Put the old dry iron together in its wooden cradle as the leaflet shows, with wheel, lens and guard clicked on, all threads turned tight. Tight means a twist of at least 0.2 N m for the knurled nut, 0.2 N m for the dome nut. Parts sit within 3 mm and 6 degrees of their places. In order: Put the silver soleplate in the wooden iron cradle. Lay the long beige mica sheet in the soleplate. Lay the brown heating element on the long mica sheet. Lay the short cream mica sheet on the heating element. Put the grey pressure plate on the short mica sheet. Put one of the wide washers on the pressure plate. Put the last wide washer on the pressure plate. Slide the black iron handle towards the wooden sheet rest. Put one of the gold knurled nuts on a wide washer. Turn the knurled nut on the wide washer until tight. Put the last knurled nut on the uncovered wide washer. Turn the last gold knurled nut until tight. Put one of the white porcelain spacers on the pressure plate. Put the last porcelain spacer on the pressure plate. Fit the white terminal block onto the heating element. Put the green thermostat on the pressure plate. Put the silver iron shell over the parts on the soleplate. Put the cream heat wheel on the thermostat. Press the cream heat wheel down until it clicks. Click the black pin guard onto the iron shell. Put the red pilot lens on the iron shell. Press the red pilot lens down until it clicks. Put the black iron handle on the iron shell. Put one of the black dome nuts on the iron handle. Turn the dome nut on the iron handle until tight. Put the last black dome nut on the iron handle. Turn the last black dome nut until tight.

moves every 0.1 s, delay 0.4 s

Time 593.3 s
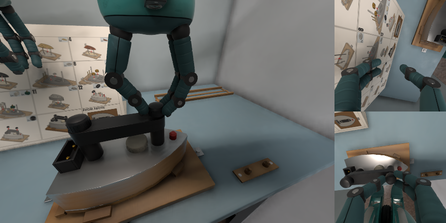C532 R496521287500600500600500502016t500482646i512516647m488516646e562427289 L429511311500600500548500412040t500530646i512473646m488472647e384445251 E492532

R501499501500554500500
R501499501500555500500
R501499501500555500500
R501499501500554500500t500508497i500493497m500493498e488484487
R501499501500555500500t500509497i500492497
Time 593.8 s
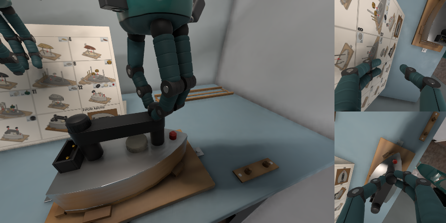C532 R496521287500600500553500415016t500483645i512516647m488516646e557419285 L429511311500600500548500412040t500530646i512473646m488472647e383445251 E492532

R501499501500555500500t500510496i500490497m500491497
R501499501500555500500
R501499501500551500500
R500499501500532500500i500489496
R500499502500511500500
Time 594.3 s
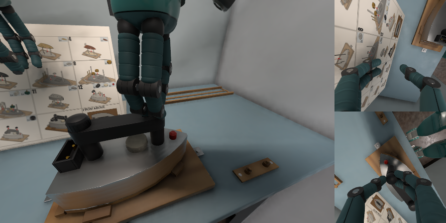C532 R497521287500600500454500411016t500484645i512517647m488517647e550411278 L429511311500600500548500412040t500530646i512473646m488472647e383444251 E492532

hold
hold
R500500500500500500500
hold
hold
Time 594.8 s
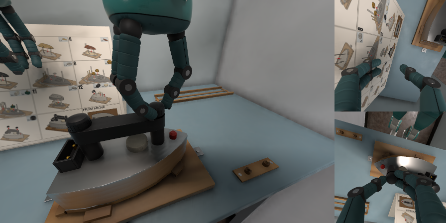C532 R497521287500600500417500444015t500484645i512517647m488517647e545408274 L429511311500600500548500412040t500530646i512473646m488472647e383445251 E492532

hold
R500500500500500500500
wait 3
R500499501500496500500t500508497i500491497m500492497
R500499501500488500500t500504499i500496499m500496499
R499499501500471500500t500499500i500501500m500501500
R499499501500454500500t500498500i500502500m500502500
R499500501500447500500t500497500i500503500m500503500
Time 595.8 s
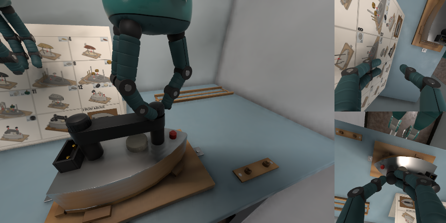C532 R497521287500600500417500444015t500484645i512516647m488517646e546408274 L429511311500600500548500412040t500530646i512473646m488472647e383445251 E492532

R500500500500446500500m500503500
R500500499500445500500
R499500499500445500500
R499501499500446500500
R499500499500446501500t500499500e510513509
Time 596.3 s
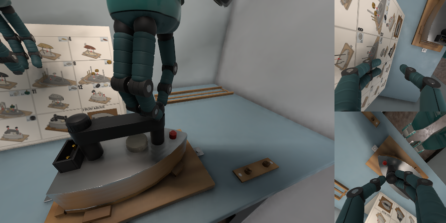C532 R497521288500600500475500403021t500481645i512520647m488519647e553414281 L429511311500600500548500412040t500530646i512473646m488472647e383445251 E492532

R499500499500445500500
R499500499500445500500t500499500
R500501499500446500500e508513508
R500500499500446501500
R500500499500446500500
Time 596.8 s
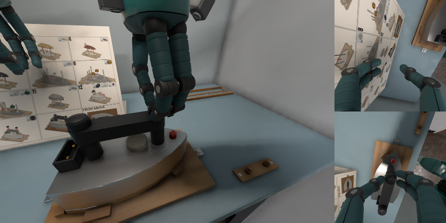C532 R496521287500600500571500429023t500480645i512520647m488521647e559422287 L429511311500600500548500412040t500530646i512473646m488472647e383444251 E492532

R500500499500446500500e505511505
R500500499500445500500
R500500500500445501500i500500499
R501501499500446500500e505511505
R501500499500445500500
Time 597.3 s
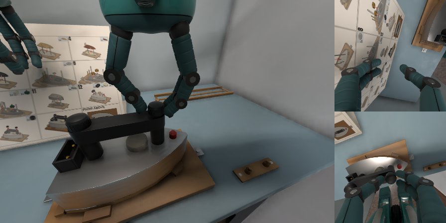C532 R496521287500600500597500524024t500479646i512520647m488521647e563429291 L429511311500600500548500412040t500530646i512473646m488472647e383444251 E492532

R500500499500445500500e505509504
R500500500500445501500
R501500500500445500500e504508503
R501500500500446500500
R500500500500446500500
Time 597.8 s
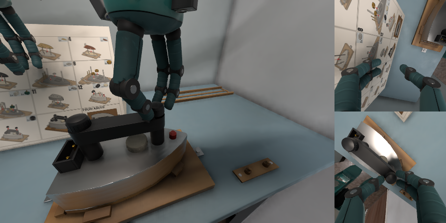C532 R497521287500600500529500596024t500479646i512520646m488521647e566436293 L429511311500600500548500412040t500530646i512473646m488472647e383445251 E492532

R501500501500446500500e503508502
R501500501500445501500
R500500501500448501500
R500501500500468500500e500503502
R499500500500489500500
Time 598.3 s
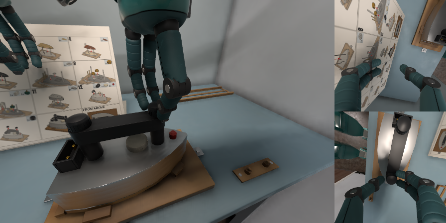C532 R497521287500600500433500574024t500479646i512520646m488521647e568441295 L429511311500600500548500412040t500530646i512473646m488472647e383444251 E492532

hold
hold
R501500500t500504500i500497500m500495500
R501500501500501500500t500505500i500496500
R500500501500504500500t500505500i500496500m500494500
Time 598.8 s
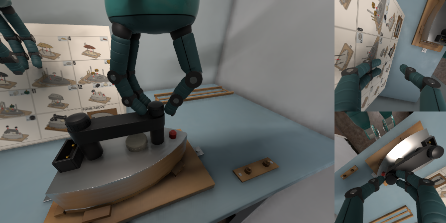C532 R497520287500600500403500523024t500479646i512520646m488521647e568442296 L429511311500600500548500412040t500530646i512473646m488472647e383444251 E492532

R500500500500511499500t500501500i500496501m500499500
R500500500500528499500t500503499i500499500m500497499
R500500500500545500500t500507497i500496498m500494497
R499500500500553500500t500511496i500494497m500491497e498491497
R499500500500555500500t500511495i500493497
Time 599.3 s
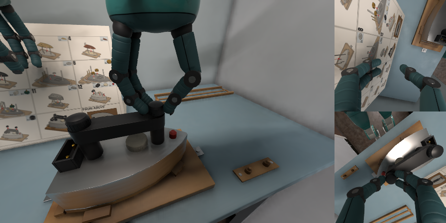C532 R497520287500600500404500528018t500482646i512517647m488517647e568442295 L429511311500600500548500412040t500530646i512473646m488472647e383444251 E492532

R499499500500555500500t500511496e497489496
R499499500500554500500
R499499500500555499500
R499499501500555499500e496489496
R500499501500555500500
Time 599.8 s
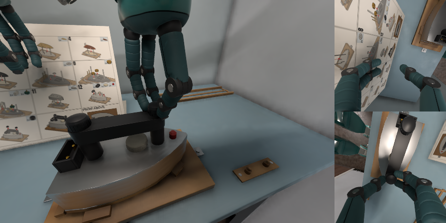C532 R497521287500600500460500592015t500483645i512516646m488516646e567438294 L429511311500600500548500412040t500530646i512473646m488472647e383445251 E492532

R500499501500555500500e497488495
R500499501500555500500
R500499501500555500500
R500499502500555500500e494487494
R501499502500555499500
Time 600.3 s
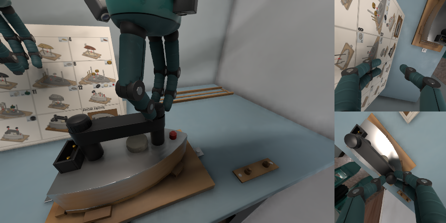C532 R496521287500600500558500581015t500483645i512516646m488515647e564433292 L429511311500600500548500412040t500530646i512473646m488472647e384445251 E492532

R501499502500554499500
R501499502500555500500e494487493
R501498501500555500500
R502498501500554499500
R502499501500555499500e491484490
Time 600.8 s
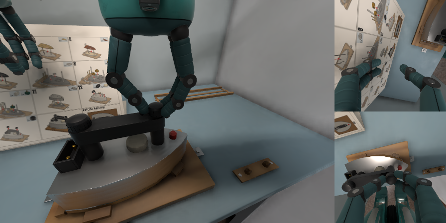C532 R496521287500600500600500492015t500483645i512516646m488515647e561427289 L429511311500600500548500412040t500530646i512473646m488472647e384445251 E492532

R502499501500555500500
R502498501500554500500
R502498501500555500500
R502498501500555500500e487482485
R501498500500555500500i500492497m500491496
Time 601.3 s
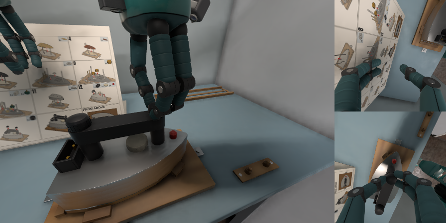C532 R496521288500600500544500410015t500484645i512516646m488516647e557419284 L429511311500600500548500412040t500530646i512473646m488472647e383444251 E492532

R501498500500555499500
R501498500499551500500
R501498501500532500500
R500498501
hold
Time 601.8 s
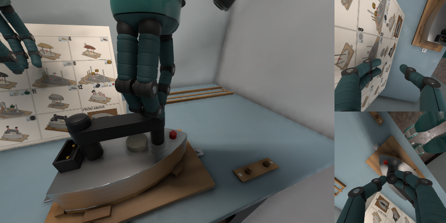C532 R497521288500600501445500416015t500485645i512517646m488517647e549411277 L429511311500600500548500412040t500530646i512473646m488472647e383444251 E492532

hold
R500498501500496501500t500505498i500495498m500495498
R500498501500489500500t500499500i500499500m500500501
R500499501500471500500t500498500i500501500m500501500
R499499500500453500500t500497500i500502500m500503500
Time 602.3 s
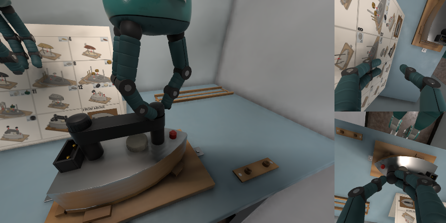C532 R497521288501600500417501444015t500485645i512517646m488517647e546408275 L429511311500600500548500412040t500530646i512473646m488472647e383445251 E492532

R500500500499446500500t500497500i500502499
R500500500499445500500t500498500
R500500499500446500500
R499500499500445500500i500499500m500501499
R499501499500445500500e509514510
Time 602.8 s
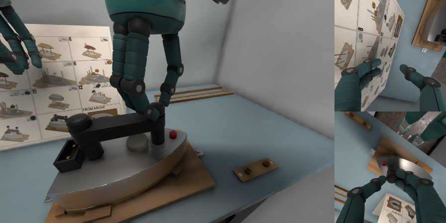C532 R497521288500600500456501410020t500482645i512520647m488519647e552413280 L429511311500600500548500412040t500530646i512473646m488472647e383445251 E492532

R499501499500445501500t500499500m500500499
R499500499500446501500m500499500
R500500499500446500500e507512507
R500500499500445500500t500499500
R499500499500445500500
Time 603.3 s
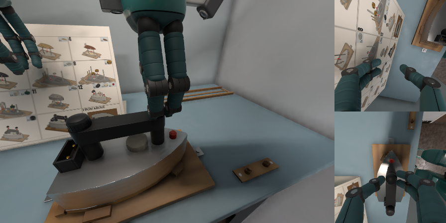C532 R496521288500600500555500416023t500480645i512520646m488521646e559422286 L429511311500600500548500412040t500530646i512473646m488472647e383445251 E492532

R500500499500446501500e506512506
R500500499500446501500
R500500499500445500500
R501500499500445500500e505510504
R501500499500446501500
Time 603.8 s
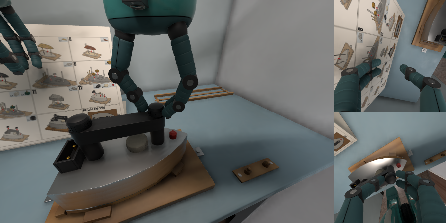C532 R496521287500600500600500504024t500479645i512520646m488520646e563429290 L429511311500600500548500412040t500530646i512473646m488472647e383445251 E492532

R500500499500446501500
R501501500500445500500e503510504
R501500501500445500500
R500499500500445501500
R501500500500446501500e504507503
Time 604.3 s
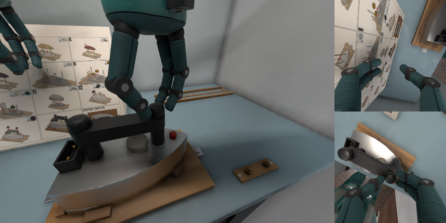C532 R497521287500600500548500588024t500479645i512520646m488520646e566436293 L429511311500600500548500412040t500530646i512473646m488472647e384445251 E492532

R501500500500446501500
R500500500500445500500
R500499501501445500500e502507502
R500500501500449500500
R500500500500468500500
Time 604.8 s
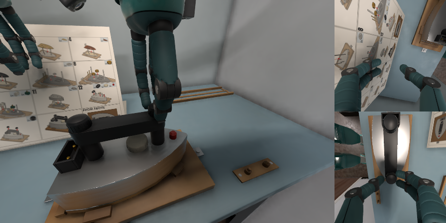C532 R497521287500600500449500586024t500479645i512520646m488520646e568440295 L429511311500600500548500412040t500530646i512473646m488472647e383445252 E492532

R500501500500489500500
R500500500
hold
Rt500504500i500497500m500496500
Rt500505500i500496500
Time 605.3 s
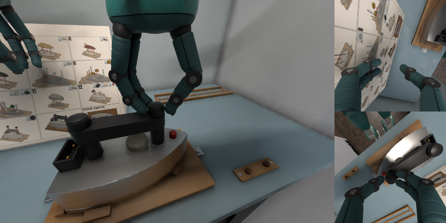C532 R497521287500600500403500524024t500479645i512520646m488520646e568443296 L429511311500600500548500412040t500530646i512473646m488472647e383444251 E492532

Rt500505500i500496500m500496500
R500500500500504501500t500501500i500496500m500501500
R500500500500511501500t500502499i500499500m500499500
R500500500500528500500t500506498i500497499m500495499e499493498
R500500500500545499500t500511496i500494498m500492498
R499500500500553499500t500508497i500495498m500494498
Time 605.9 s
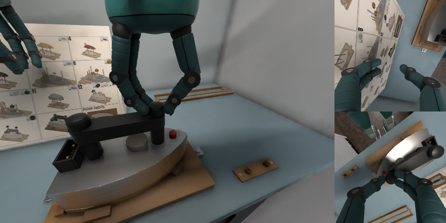C532 R497521287500600500403500526018t500482646i512517647m488518647e569443296 L429511311500600500548500412040t500530646i512473646m488472647e383444251 E492532

R499500500500555500500t500508497i500494498m500494498e497491497
R500499500500555500500
R500499500500555500500
R499500501500555500500t500509497i500494498e496490497
R500499501500554500500t500510497i500493498m500493498
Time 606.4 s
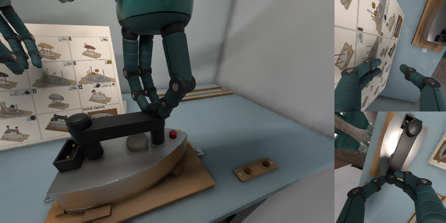C532 R497521287500600500451500587016t500483645i512516646m488516647e567440295 L429511311500600500548500412040t500530646i512473646m488472647e383445251 E492532

R500499501500555499500t500511496
R500499501500555499500i500493497e495490496
R500500501500555500500t500512495m500493497e495487494
R500500501500555500500
R500499501500555500500
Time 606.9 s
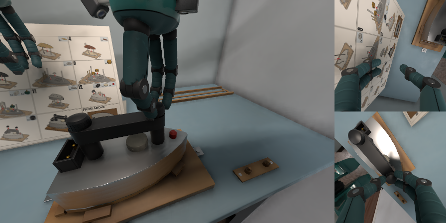C532 R496521287500600500549500587016t500483646i512516646m488516647e565435293 L429511311500600500548500412040t500530646i512473646m488472647e383444251 E492532

R501499501500555500500e495487494
R501499501500554500500
R501499501500555499500
R501499501499555499500e494486493
R501499501500554500500
